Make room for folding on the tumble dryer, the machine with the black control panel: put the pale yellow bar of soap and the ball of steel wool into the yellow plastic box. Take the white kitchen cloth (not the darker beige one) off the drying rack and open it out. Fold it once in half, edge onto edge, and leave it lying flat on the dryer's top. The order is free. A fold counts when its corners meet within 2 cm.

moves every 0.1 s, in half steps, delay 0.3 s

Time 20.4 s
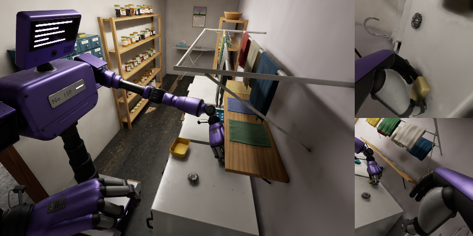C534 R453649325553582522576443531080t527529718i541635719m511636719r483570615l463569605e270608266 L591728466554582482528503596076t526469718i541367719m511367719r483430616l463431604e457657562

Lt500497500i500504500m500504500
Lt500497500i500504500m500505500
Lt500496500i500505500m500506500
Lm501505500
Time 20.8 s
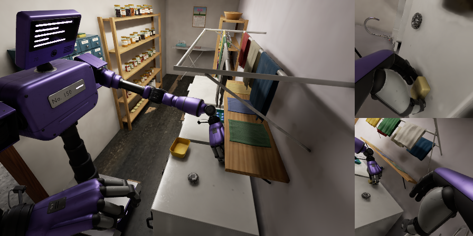C534 R453649325553582522576443531080t527529718i541635719m511636719r483570615l463569605e270608266 L591728465554582482528503596066t527463718i541371719m511371720r483430616l463431604e457657562

Lt499496500i500505500m501505500
Lt499496500i501505500m500505500
Lt500496500m500505500
Lt500501500i500505500m500500499
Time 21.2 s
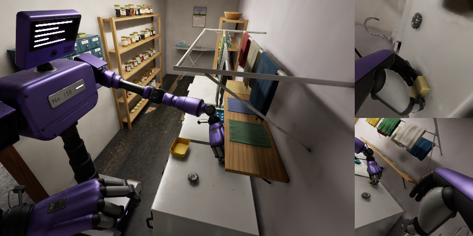C534 R453649325553582522576443531080t527529718i541635719m511636719r483570615l463569605e270608266 L591728466554582482528503596057t527460718i541375719m511377719r483430616l463431604e457657562

Li500505500m500500499
Li500505500
Lt500494499i500501500m500503500r500500499
Lt501486498i500503499m500506499r500499496l501500496
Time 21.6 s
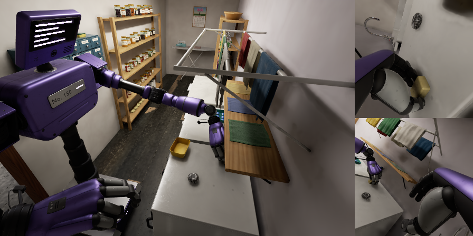C534 R453649325553582522576443531080t527529718i541635719m511636719r483570615l463569605e270608266 L591728465554582481528504596053t527458718i542379720m511379720r483430616l463431604e457657562

Lt501479496i499506498m500508498r500500495
Lt501480496i499508498m499508497r500500495l502499495
L494494503501500494500i499510498m499510497r500500495l501499496
L489490505499500490500r500500495l501499496
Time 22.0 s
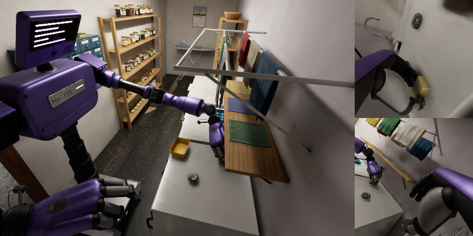C534 R453649325553582522576443531080t527529718i541635719m511636719r483570615l463569605e270608266 L591728466554582481528504596051t527458718i541381720m511380719r483430615l463431604e457657562

L481482506496498483500r499499495l500499496e490524529
L477476509493498477500r499499495l500499496
L470470510492502471500t501481496i499509498r499499495l500499496
L464466511490504468500r500499495l500499496
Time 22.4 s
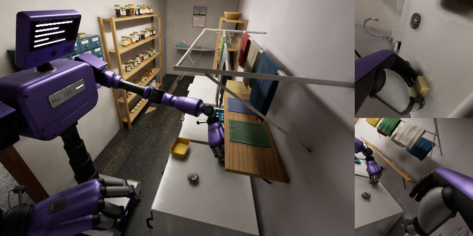C534 R453649325553582522576443531080t527529718i541635719m511636719r483570615l463569605e270608266 L590727466558579482527502596050t527457718i541381720m511381719r483430607l463430597e456660566

L452466510488504472500
L442468511486504482500r500498497l500499497
L428472513486506496500
L414474513485508506500r499498498l500499498e470522541
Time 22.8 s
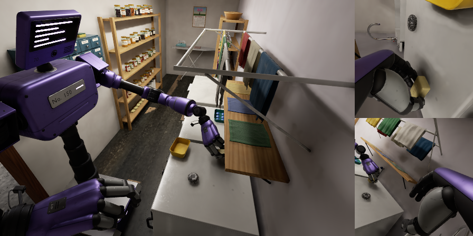C534 R453649325553582522576443531080t527529718i541635719m511636719r483570615l463569605e271608266 L586722467572566479527501596049t527457718i541381720m511381719r483429602l462429592e449670586

L401476513484508516500r499497498e470518541
L395478514483510522500e471518535
L393480514482510526500e472518531
L393482512482510526500e472518529
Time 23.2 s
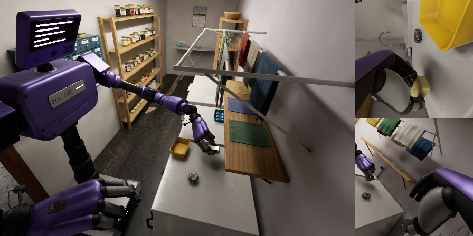C534 R453649325553582522576443531080t527529718i541635719m511636719r483570615l463569605e271608266 L571715468576559471529509595049t527457718i541381720m511381719r483427599l461428589e439677602

L392482512482510526500e470518526
L391482514482512526500e469520524
L393480514482512526500e469520522
L393484512484510526500
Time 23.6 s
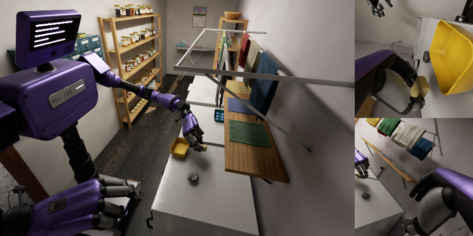C534 R453649325553582522576443531080t527529718i541635719m511636719r483570615l463569605e271608266 L544711471562566458532528590049t527457718i541381720m511381719r482425598l461427589e430680616

L404484512487508522500
L416486509487508521500
L439490506490508515500
L461494505494506511500
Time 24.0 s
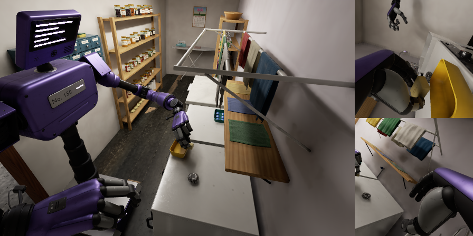C534 R453649325553582522576443532080t527529718i541635719m511636719r483570615l463569605e271608266 L520708473548569446531544584049t527457718i541381720m511381719r482425598l461427589e419683627

L481496504
L494496501499504504500
hold
hold
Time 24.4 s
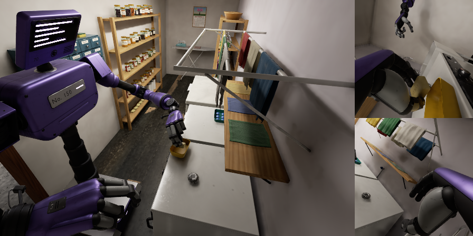C534 R453649325553582522576443532080t527529718i541635719m511636719r483570615l463569605e271608266 L509707474541569440530552580050t527457718i541381720m511381719r482425598l461427589e412685632

L498504502
L498514502e511510479
L498528502500500502500e507516477
L500536502e504522472
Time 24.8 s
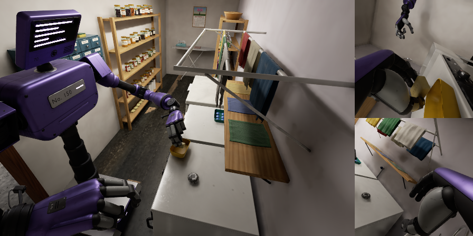C534 R453649325553582522576443531080t527529718i541635719m511636719r483570615l463569605e270608266 L508707474539569439530553579050t527457718i541381720m511381719r482425598l461427589e413685632

L500542500e502528468
L500542500e502528468
L498536500e502524470
L498528502e503518474
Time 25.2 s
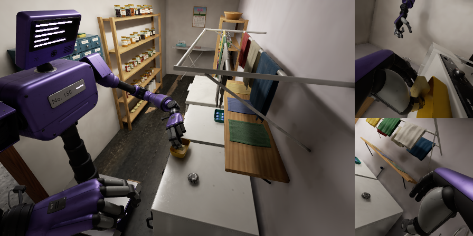C534 R453649325553582522576443531080t527529718i541635719m511636719r483570615l463569605e270608266 L508714474538570439530553579050t527457718i541381720m511381719r482425598l461427589e412687631

L498518502e509512477
L496514501
hold
R498498500
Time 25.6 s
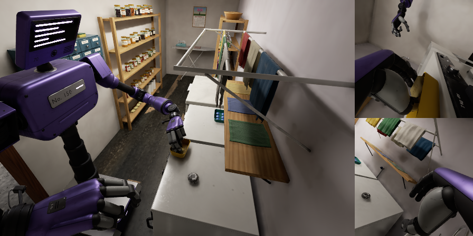C534 R453649325553582522576443531080t527529718i541635719m511636719r483570615l463569605e270608266 L509721474538569438530554579050t527457718i541381720m511381719r482425598l461427589e410691629

hold
Lt499482496
L498498500500500500500
hold
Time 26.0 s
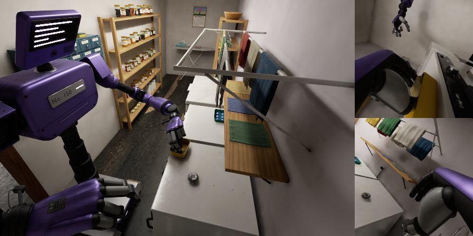C534 R453649325553582522576443531080t527529718i541635719m511636719r483570615l463569605e271608266 L509721474538569438530554578050t527456718i541380720m511381719r482425598l461427589e409692628

hold
hold
L496496499500500500500
hold
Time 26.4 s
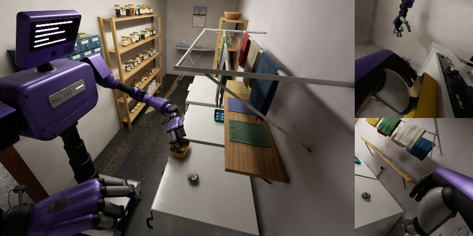C534 R453649325553582522576443531080t527529718i541635719m511636719r483570615l463569605e271608266 L509721474537568437530555578049t526456718i541381720m511380719r482425598l461427589e409693628

hold
hold
Lt501483496r500499500l499500500
Lt500492498i500504499m500505498r501500500
